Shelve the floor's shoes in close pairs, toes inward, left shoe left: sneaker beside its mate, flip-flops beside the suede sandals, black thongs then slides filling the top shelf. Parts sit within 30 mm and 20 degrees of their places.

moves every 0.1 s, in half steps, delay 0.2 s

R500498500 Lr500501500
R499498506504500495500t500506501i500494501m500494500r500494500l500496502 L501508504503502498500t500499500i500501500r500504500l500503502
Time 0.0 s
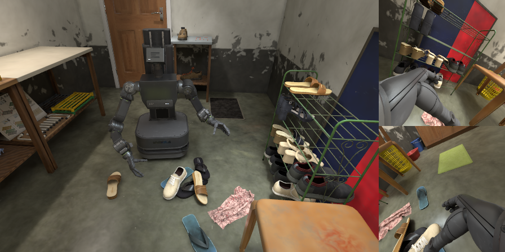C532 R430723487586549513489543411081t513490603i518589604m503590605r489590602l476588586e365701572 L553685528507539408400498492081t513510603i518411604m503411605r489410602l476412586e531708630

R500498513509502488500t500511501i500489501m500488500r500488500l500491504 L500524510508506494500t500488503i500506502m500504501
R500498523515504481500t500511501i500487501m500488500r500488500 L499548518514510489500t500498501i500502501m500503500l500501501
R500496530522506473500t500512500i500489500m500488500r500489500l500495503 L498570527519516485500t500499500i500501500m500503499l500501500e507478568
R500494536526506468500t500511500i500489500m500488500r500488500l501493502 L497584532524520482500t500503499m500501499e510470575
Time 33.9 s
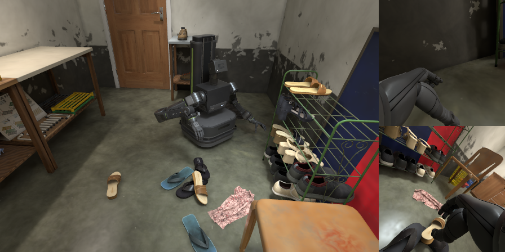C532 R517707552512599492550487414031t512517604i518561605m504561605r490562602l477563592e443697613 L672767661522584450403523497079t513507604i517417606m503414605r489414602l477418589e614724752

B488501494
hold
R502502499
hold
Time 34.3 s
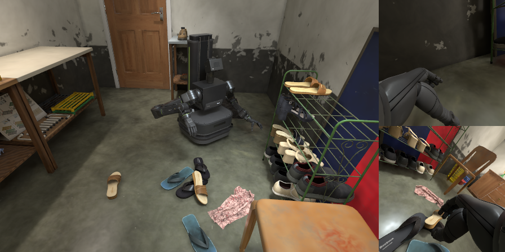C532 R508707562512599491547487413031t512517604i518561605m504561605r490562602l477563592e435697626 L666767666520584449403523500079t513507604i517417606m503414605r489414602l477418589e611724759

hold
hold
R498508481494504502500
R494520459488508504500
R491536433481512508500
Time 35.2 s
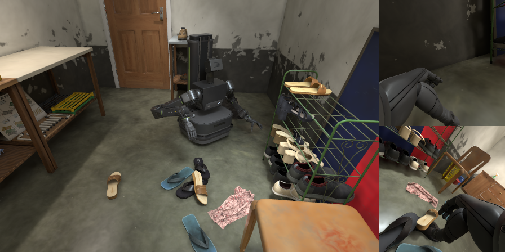C532 R506713552508598482542480411031t512517604i518561605m504561605r490562602l477563592e436696624 L666767666520584450403523500079t513507604i517417606m503414605r489414602l477418589e612724759

R461592427466520509500e511530501
R455600441466518509500e515550516
R449606456468518507500e524574534
R447610470469518506500e535596551
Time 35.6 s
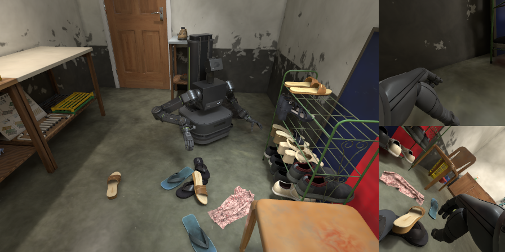C532 R501726536499592462532464412031t512517604i518561605m504561605r490562602l477563592e437699622 L666767666520584450403523500079t513507604i517417606m503414605r489414602l477418589e612724759

R447614480472516506500
R448616485474514505500
R452616487478512504500
R462614487482510503500
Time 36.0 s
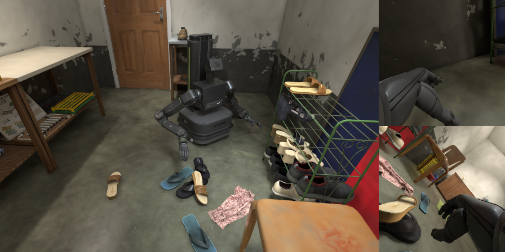C532 R491745529490584446524450417031t512517604i518561605m504561605r490562602l477563592e442713630 L666767666520584450403523500079t513507604i517417606m503414605r489414602l477418589e612723759

R473608488488508501500
R484592489
R494572492
R498542494
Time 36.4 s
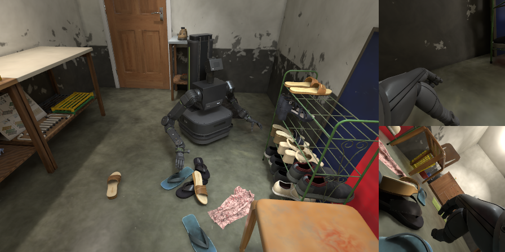C532 R484764526485577438520441422031t512517604i518561605m504561605r490562602l477563592e456731639 L666767666520584450403523500079t513507604i517417606m503414605r489414602l477418589e612724759

R500520497
hold
hold
hold
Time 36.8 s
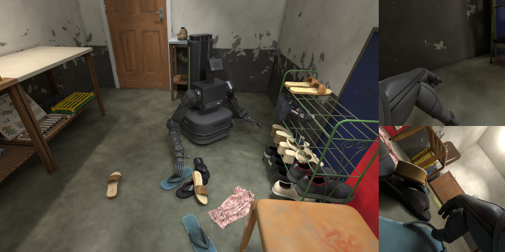C532 R483773524485576437520440422031t512517604i518561605m504561605r490562602l477563592e464737640 L666767666520584450403523500079t513507604i517417606m503414605r489414602l477418589e612723759

R496512488498500501500
R493526475
R491536466
R491536466t500502500i499498500m500497500r500498500l500498500
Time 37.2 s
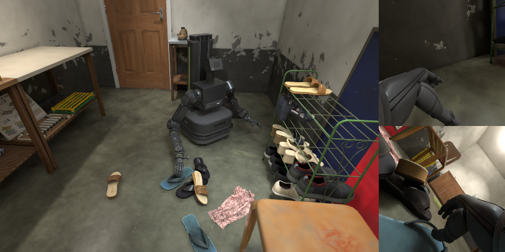C532 R483775523484576437520440423031t512517604i518561605m504561605r490562602l477563592e465738639 L666767666520584450403523500079t513507604i517417606m503414605r489414602l477418589e612723759

R494526476500502500500t500504500i499496500m500495500r500496500l500496500
R496514488t500504500l500495500
R499506496t500504500i500496500m500495500r500496500l500495500
R498502497t500504500i500497500m500495500r500496500l500495500
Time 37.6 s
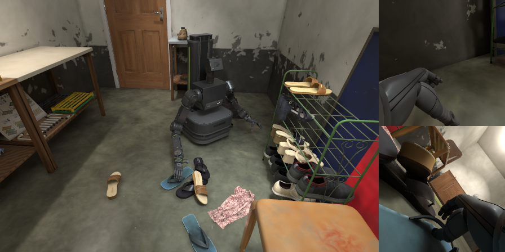C532 R481780518484576437519440423026t512520604i517558605m504557605r490559602l477561592e472741635 L666767666520584450403523500079t513507604i517417606m503414605r489414602l477418589e612724759

Ri500496500m500495500r500496500l500494500
R499502498t500504500i500496500m500495500r500496500l500494500
R500502497t500504500i500496500m500495500r500496500l500494500
R500502497t500504500i500496500m500495500r500496500l500494500
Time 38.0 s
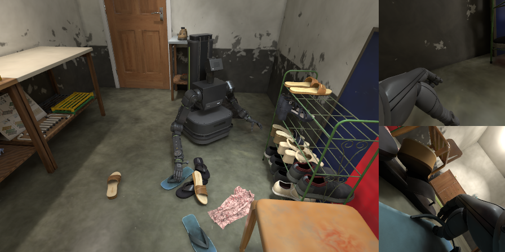C532 R481781518484576437519440422017t512524604i517554605m504551605r490555602l476554592e473741634 L666767666520584450403523500079t513507604i517417606m503414605r489414602l477418589e612724759

R500502497t500504500i500496500m499500500r500496500l501494500
R499504498t500504500i500496500r500496500l501495500
Rt500504500i500496500r500496500
Rt500504500i500496500m500501500r500496500
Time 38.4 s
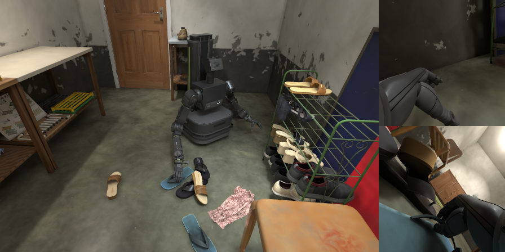C532 R481781517484576437519440423008t513529604i517549605m503549606r490550602l477546592e474742633 L666767666520584450403523500079t513507604i517417606m503414605r489414602l477418589e612723759

Rt500504500i500496500r500496500
Rt500503499i500499499m501498499r499500500
Rt501511496i500495498m501496499r500498499
Rt502518492i499491496m500494498r501497499
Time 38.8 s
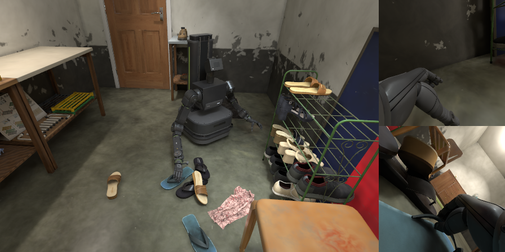C532 R481782517484576437519440423005t512531605i517546606m503550605r489546602l477544592e475742633 L666767666520584450403523500079t513507604i517417606m503414605r489414602l477418589e612724759

Rt503519492i499490496r501497499
Ri499489495m500494497
R500500497r500497499
hold
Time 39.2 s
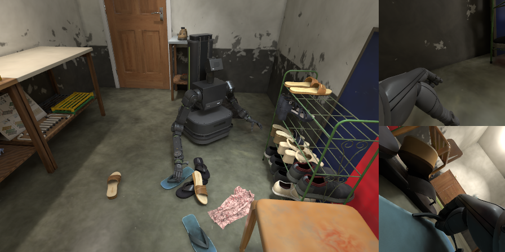C532 R481782517484576437519440423001t512534604i517546605m503549605r490546602l477544592e475742633 L666767666520584450403523500079t513507604i517417606m503414605r489414602l477418589e612724759

Ri500490496
hold
hold
R500476500
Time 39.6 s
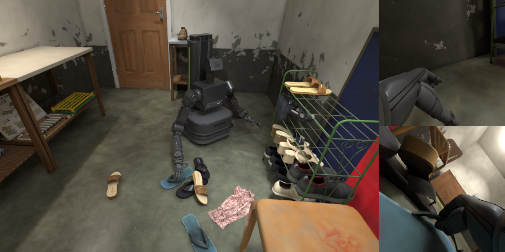C532 R481782517484576437519440423001t513533604i517546605m503548605r489545602l477544592e475742633 L666767666520584450403523500079t513507604i517417606m503414605r489414602l477418589e612723759

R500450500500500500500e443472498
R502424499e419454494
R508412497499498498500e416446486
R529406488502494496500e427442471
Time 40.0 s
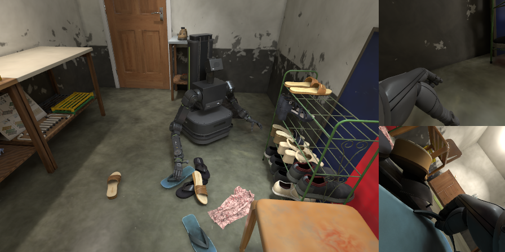C532 R481777517483576437519440423000t513534604i517545605m503548605r489545602l477544592e471740633 L666767666520584450403523500079t513507604i517417606m503414605r489414602l477418589e612724759

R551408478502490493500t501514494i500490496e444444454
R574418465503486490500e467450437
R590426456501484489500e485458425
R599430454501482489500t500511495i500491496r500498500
